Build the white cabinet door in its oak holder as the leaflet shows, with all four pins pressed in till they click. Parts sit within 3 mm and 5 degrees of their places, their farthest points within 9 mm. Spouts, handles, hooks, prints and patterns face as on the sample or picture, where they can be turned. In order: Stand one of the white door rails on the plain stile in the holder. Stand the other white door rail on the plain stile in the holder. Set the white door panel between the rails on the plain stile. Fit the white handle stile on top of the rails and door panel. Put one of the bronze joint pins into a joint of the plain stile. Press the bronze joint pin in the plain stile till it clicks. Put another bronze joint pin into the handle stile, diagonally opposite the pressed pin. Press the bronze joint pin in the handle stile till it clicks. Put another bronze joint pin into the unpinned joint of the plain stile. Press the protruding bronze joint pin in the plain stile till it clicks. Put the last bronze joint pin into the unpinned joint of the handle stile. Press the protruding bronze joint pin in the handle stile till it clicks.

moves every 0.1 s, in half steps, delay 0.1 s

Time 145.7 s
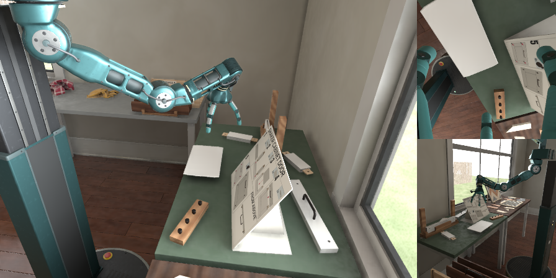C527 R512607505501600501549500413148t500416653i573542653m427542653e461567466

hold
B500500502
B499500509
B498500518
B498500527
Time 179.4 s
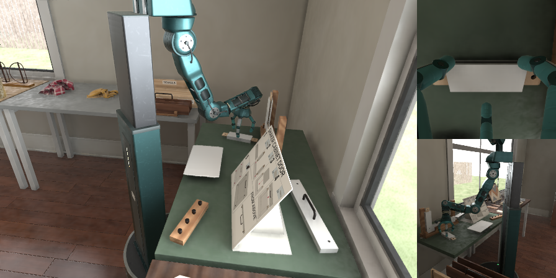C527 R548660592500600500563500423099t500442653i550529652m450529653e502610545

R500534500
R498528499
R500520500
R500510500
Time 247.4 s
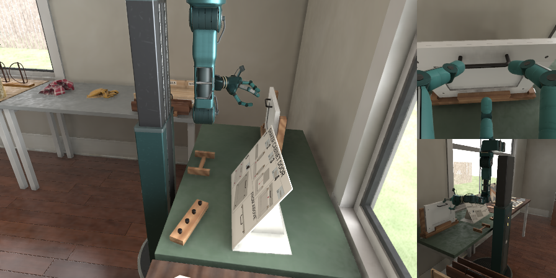C527 R557600568589542481462545420068t500458653i537521652m463521652e497595500

R533462477530526516500t500512500i490494500m510494500
R536458477538530519500t500502499i497498499m503498499
R535456475541532522500t500511496i487492495m514492495
R536454474543532523500t500503500i497498500m503498500
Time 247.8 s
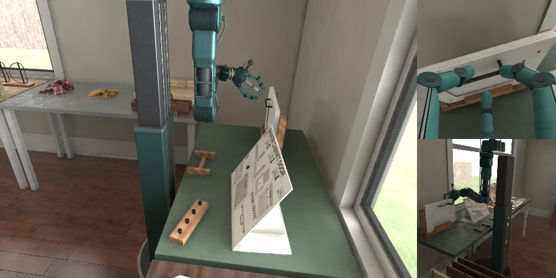C527 R563591563577559477440556444042t500471652i525515652m474515652e498595509

R537452472543532523500m502499501
R538454471541532519500t500503500i495497499m505497499
R537458472537530517500t500514494i482490491m518490491
R532462476533528516500t500499501i501501501m498501501
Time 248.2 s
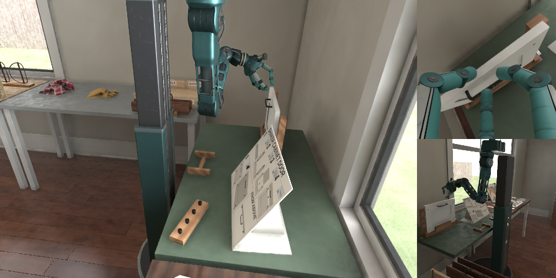C527 R571582557561577482421558479027t500478651i518511650m482510650e505593520

R525468479528524515500
R520474482524518512500
R518478486519514508500
R513484489514510505500
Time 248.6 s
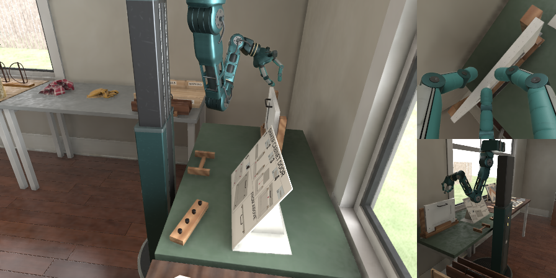C527 R575576553551585489414552501031t500476652i520512652m479512652e511590527

R507488493509508504500
R503494495
hold
hold
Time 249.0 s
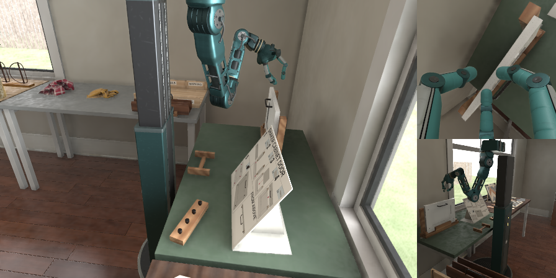C527 R577574552548588493413548511034t500475653i522512652m478513652e515588529

hold
B499500498
B498500490
B495500479
B492500467
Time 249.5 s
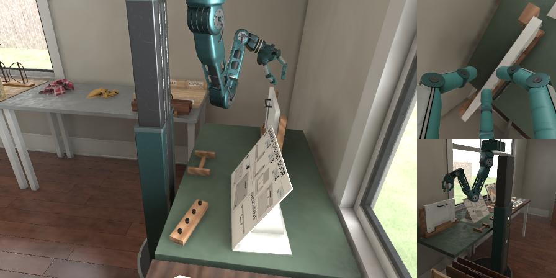C527 R577574551548588493413548511034t500475653i522512652m478513652e515588529

B490500455
B488501445
R500500497 B486501437
B484501430
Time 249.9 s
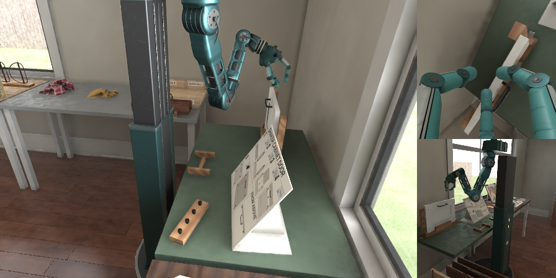C527 R578574540547587487415548521034t500475653i522512652m478513652e514588525

B482501423
R500498500 B481502418
B481502414
B481502414
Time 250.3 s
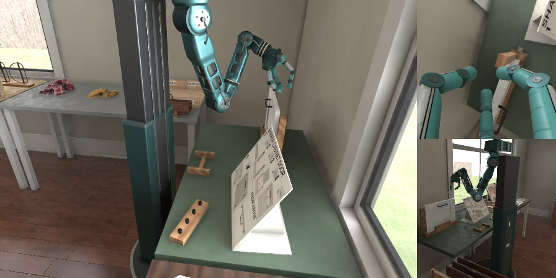C527 R576574516542588476422548540034t500475653i522512652m478513652e509588516

B480502415
B480502417
B481502420
B483502426
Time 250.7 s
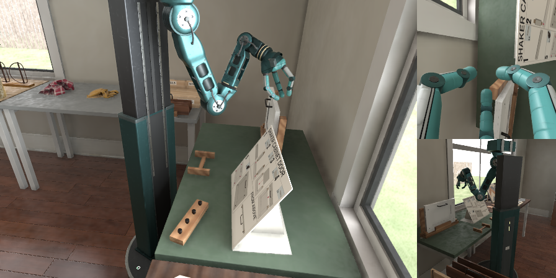C527 R569574496536588468432548556034t500475653i522512652m478513652e505588511

B485502433
B487502443
B488501452
R502502501 B490501463
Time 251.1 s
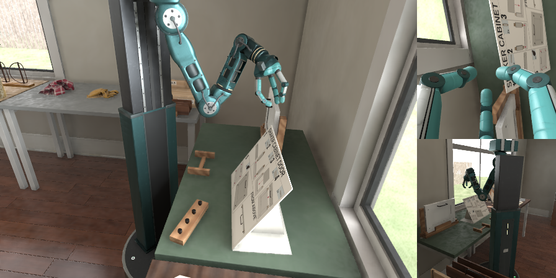C527 R559574478530587462445548568034t500475653i522512652m478513652e499588506

B493501473
B496501485
R502500501 B498501497
B496501510
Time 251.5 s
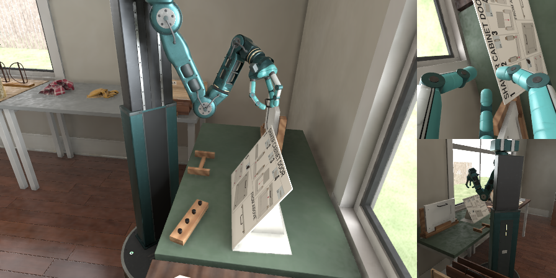C527 R554574472526587459451549573034t500475653i522512652m478513652e496589504

B490501524
B483500539
R496496509 B477500551
B473499561
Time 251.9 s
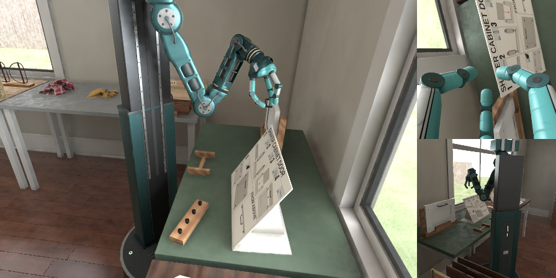C527 R555574480528588461447548570034t500475653i522512652m478513652e495588510

R497498505 B470499569
B468499574
B467498575
B467498577
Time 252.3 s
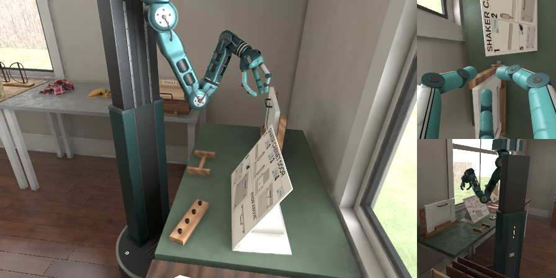C527 R549574515536588468433548556034t500475653i522512652m478513652e483588533

B468498572
B472499563
B476499554
B481499544
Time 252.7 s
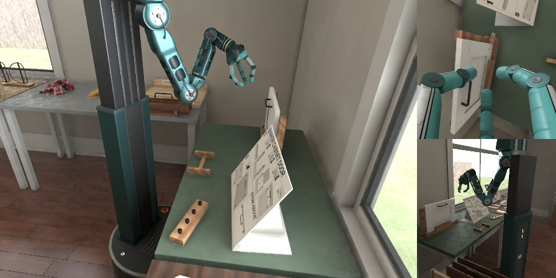C527 R538574545542587475423549541034t500475653i522512652m478513652e471588548

B487500530
B494500514
R503502495
hold
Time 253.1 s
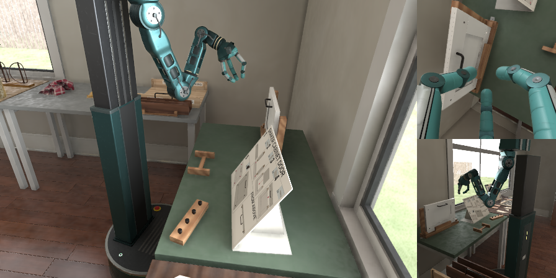C527 R533574555544587479420549535034t500475653i522512652m478513652e467588551

hold
hold
R499498502
hold
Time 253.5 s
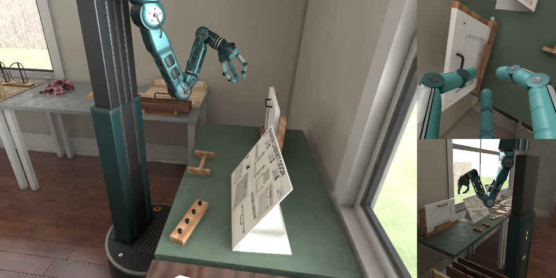C527 R533574554544588479420548536034t500475653i522512652m478513652e467589551

hold
hold
R501502498
R500510500e500510500
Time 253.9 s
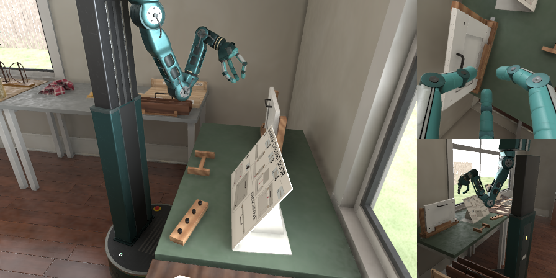C527 R533574554544588479420548536034t500475653i522512652m478513652e467588551

R500522500e500522500
R500534500e500534500
R500546500e495542497
R500554500e492546494
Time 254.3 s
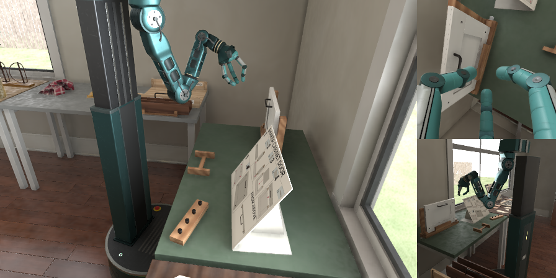C527 R533580554544587479420548536034t500475653i522512652m478513652e467595551

R500548500e495544497
R498540499e500540500
R500538500e502540501
R500538500e502540501
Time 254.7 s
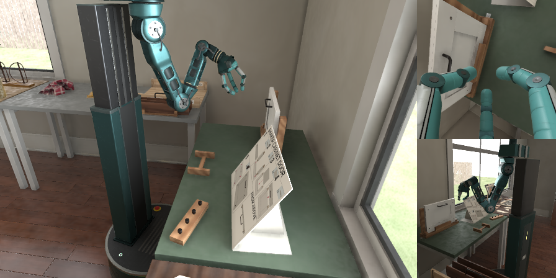C527 R533589554544587479420548536034t500475653i522512652m478513652e466602550

R500538500e502540501
R500540500e500540500
R500540500e502540501
R500542500e500542500
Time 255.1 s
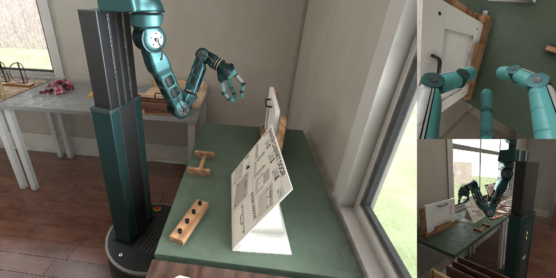C527 R533599554544587479420548536034t500475653i522512652m478513652e466613550

R500540500e502542501
R500534500e505540503
R500524500e510532510
hold
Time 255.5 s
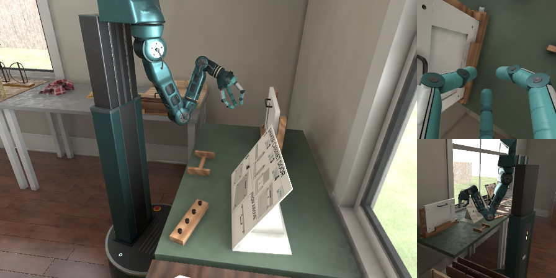C527 R533606554544587479420548536034t500475653i522512652m478513652e467620550

R500502500
hold
hold
hold
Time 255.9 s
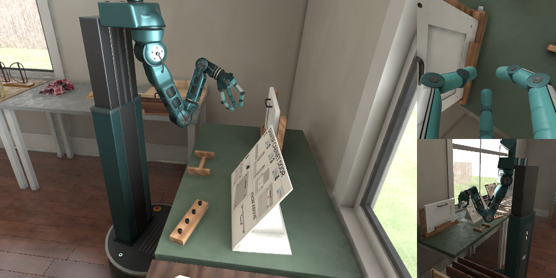C527 R533607554544587479420548536034t500475653i522512652m478513652e468622551

R498506489502504501500
R496510475503510502500
R493516458505518503500
R488524440508524506500
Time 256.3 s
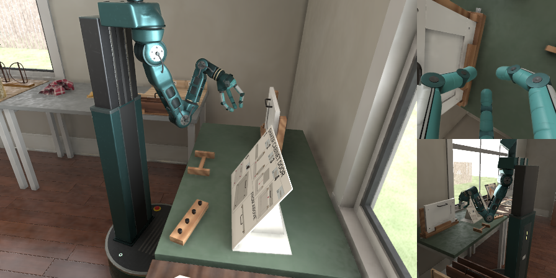C527 R533608552542588479421547539034t500475653i522512652m478513652e467622550

R482530418510532507500
R477534405513540506500
R472538394514546508500
R468540389516550509500
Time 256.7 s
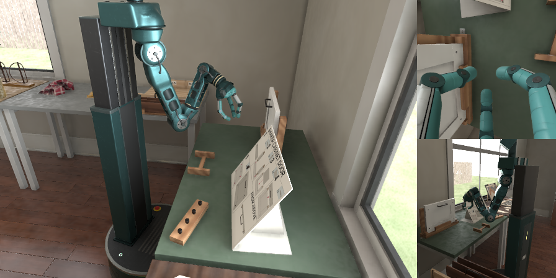C527 R528616532531592477433539563034t500475653i522512652m478513652e465625540

R465538387516552509500
R466538385516552509500
R465536387514550508500
R462538387514550508500
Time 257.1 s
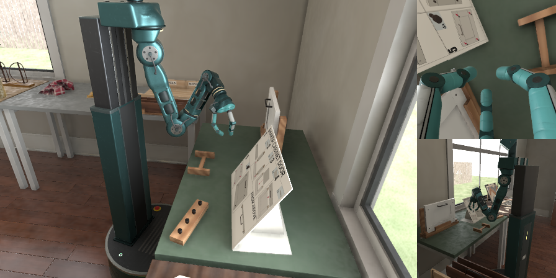C527 R520624508517597480460525588034t500475653i522512652m478513652e464626531

R462540387513548506500
R461542389511548505500
R460542391509548504500
R460540391510546503500
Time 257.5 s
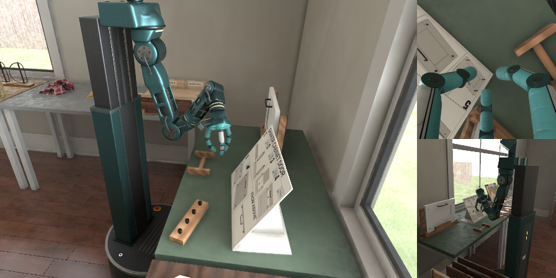C527 R512632487508599486490515598034t500475653i522512652m478513652e462626525

R459536388510544503500
R459530388510544503500
R462524395510540503500
R465518407509536501500
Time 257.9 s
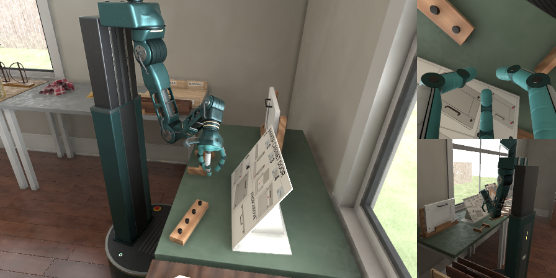C527 R501641461502600495527505596034t500475653i522512652m478513652e464623511

R470522425506528502500
R474528443504522501500
R485536465502514501500
R493542485
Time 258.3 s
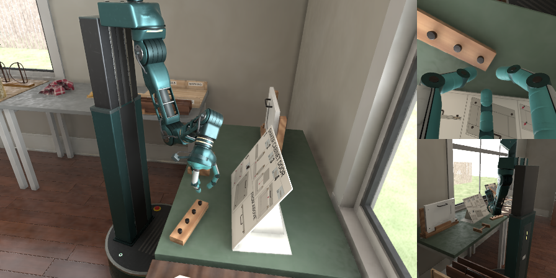C527 R495646446500600500546500589034t500475653i522512652m478513652e465621504

R498538496
R498526499500500500500
R500512500
hold
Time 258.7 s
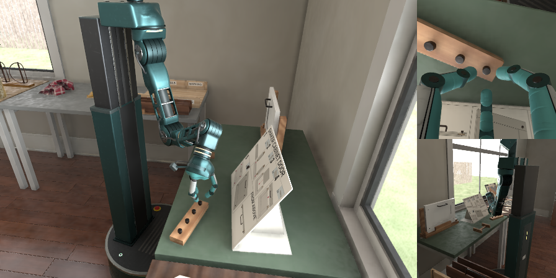C527 R494653445500600500547500588034t500475653i522512652m478513652e463622506

hold
hold
R502508501
R500518500
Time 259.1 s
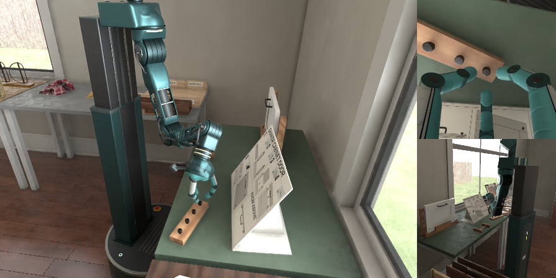C527 R494654445500600500547500588034t500475653i522512652m478513652e463622506

R500526500
R500530500
R500526500
R500518500
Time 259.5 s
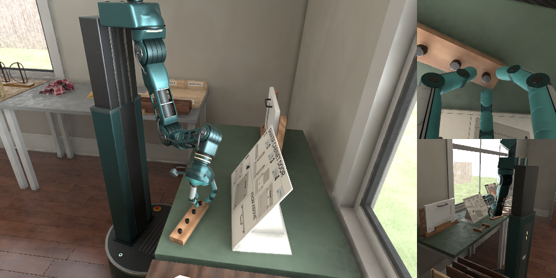C527 R495659445500600501547500588034t500475653i522512652m478513652e462623507

hold
hold
hold
R500500500t500506500i496498500m504498500
hold
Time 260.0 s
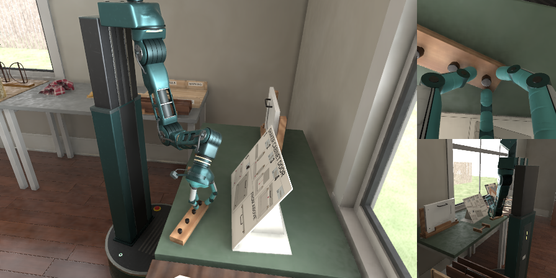C527 R495661445500600500547500588034t500475653i522512652m478513652e461623508

Rt500506500i496498500m504498500
Rt500506500i496498500m504498500
Rt500506500i496498500m504498500
Rt500506500i496498500m504498500
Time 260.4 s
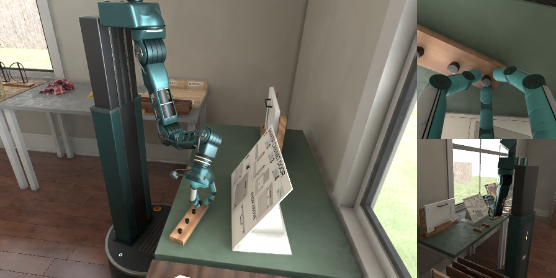C527 R495661445500600500547500588021t500484653i517510652m483510652e461623508

Rt500506500i496497500m504498500
Rt500506500i496497500m504498500
Rt500500499i496497500m504497500
Rt500504498i497498498m503498498
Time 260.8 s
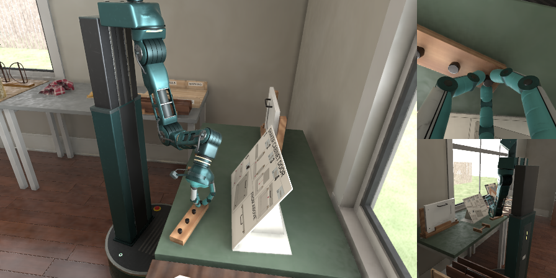C527 R494661445500600500547500588012t500489654i513508653m486508653e461623508

Rt500508496i492496495m508495495
Rt500512494i488493492m513493492
Rt500512494i486492492m514492492
hold
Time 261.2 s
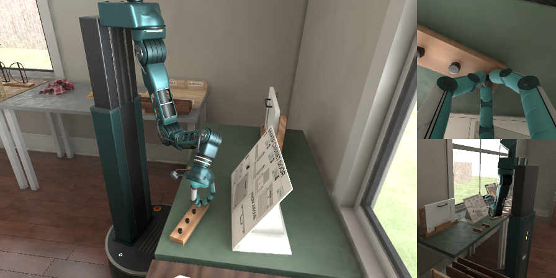C527 R495661445500600500547500588009t500490652i512507652m487508652e461623508

hold
R500488500
R500474500
R502462501498500499500
R505456506500502497500
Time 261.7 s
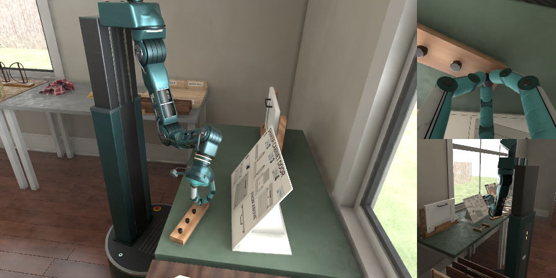C527 R495657445500600500547500588009t500490652i512507652m487508652e462623507

R513464524503504490500
R520480544503508482500
R530498565501512474500
R540508582504514466500
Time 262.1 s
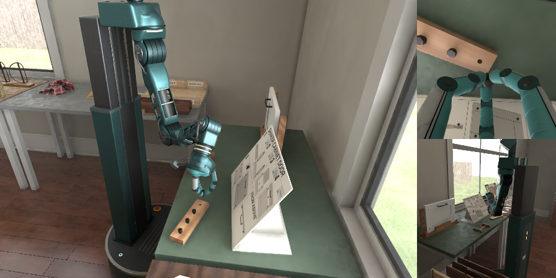C527 R498651451510600500551495586009t500490652i512507652m487508652e461624511

R544512600508516461500
R546514608509518460500
R545514613512520459500
R546510616516522460500
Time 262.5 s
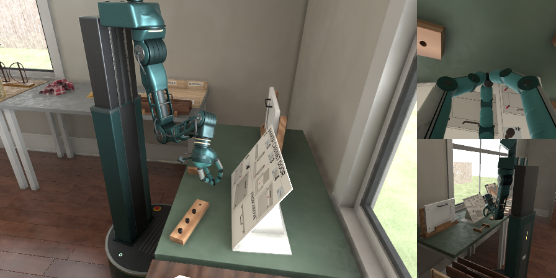C527 R508653470534594501556479580009t500490652i512507652m487508652e453627521

R543506616521522461500
R543502616522522462500
R543500616524524463500
R542498618525526464500
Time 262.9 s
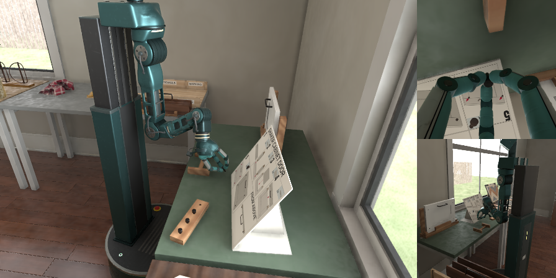C527 R518654495560580504559453566009t500490652i512507652m487508652e441629531

R543496616529524466500
R546494616532524469500
R550490616532522472500
R554488614533520474500
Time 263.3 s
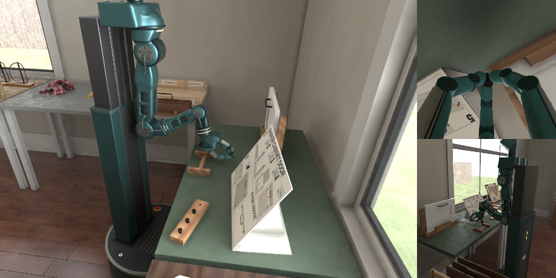C527 R528653520579562504554428543009t500490652i512507652m487508652e431628532

R556486611533518474500
R559482610533516477500
R559480610532516479500
R558478612532516479500
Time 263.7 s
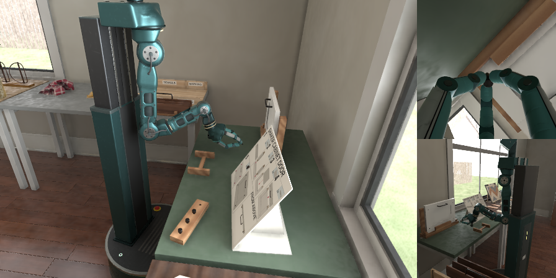C527 R540649544589545504544412516009t500490652i512507652m487508652e435628529

R558478612532518479500
R558480612533522477500
R555486613536526474500
R550492609537528472500
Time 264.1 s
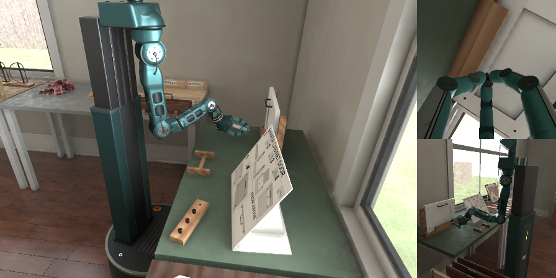C527 R552644567596529499529405489009t500490652i512507652m487508652e447628534

R542502601538528471500
R533514592540524467500
R524526583541514470500
R519534577537504475500
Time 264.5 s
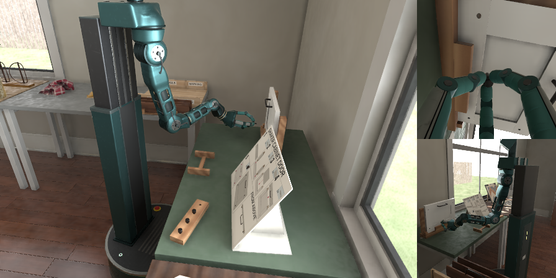C527 R562645591598508482499410456009t500490652i512507652m487508652e459625548

R517538566530496482500
R522536552523490489500
R531526529515492496500
R538516512508494499500
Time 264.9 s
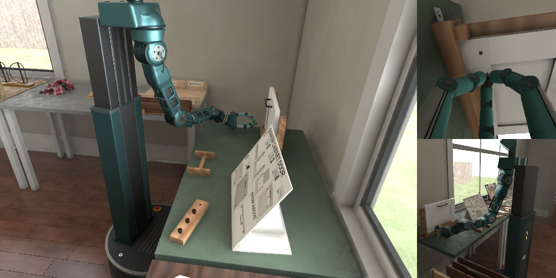C527 R566653603599500485491422438009t500490652i512507652m487508652e465622555

R535508503
R526502499
hold
R503500500
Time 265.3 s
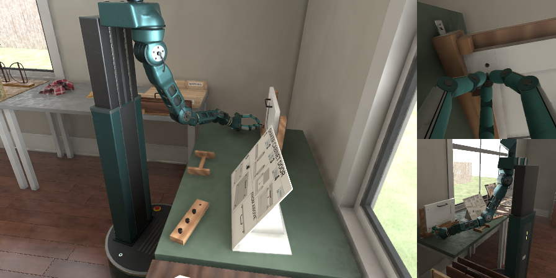C527 R572654604599500487491423436009t500490652i512507652m487508652e469620556

hold
hold
hold
R503498502
R508498506
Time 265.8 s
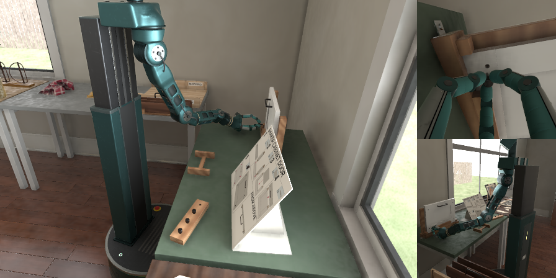C527 R573654604599500487491423436009t500490652i512507652m487508652e469620556

R511498505
R511500505
R509500504
R509500504
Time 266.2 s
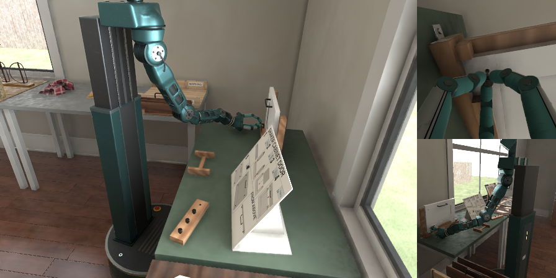C527 R575654605599500487491423436009t500490652i512507652m487508652e471619558

R509498501
R508500499
R507502497
R508502499
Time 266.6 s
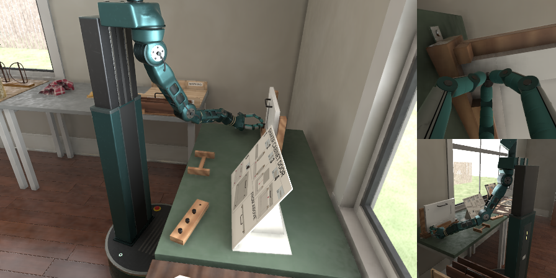C527 R577654605599500487491423436009t500490652i512507652m487508652e473618559

R510502500t500510495i486493492m514492491
R510502500i486493492
R510502500i486493492m514492492
R511500498i486494492
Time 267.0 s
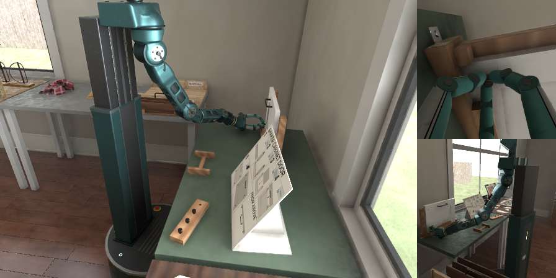C527 R578654605599500487491423436009t500490652i512507652m487507651e474617560

Ri486494493
hold
hold
Rt500509495i488494493m512493493
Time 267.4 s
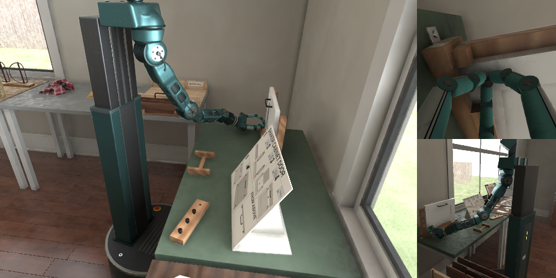C527 R580654605599500487491423436009t500490652i512507652m487507652e475616560

Rt500504498i494497497m506497497
Rt500499500i500500501m499500500
R500502500t500499500i501500500
Rt500499500i501501500m499501500
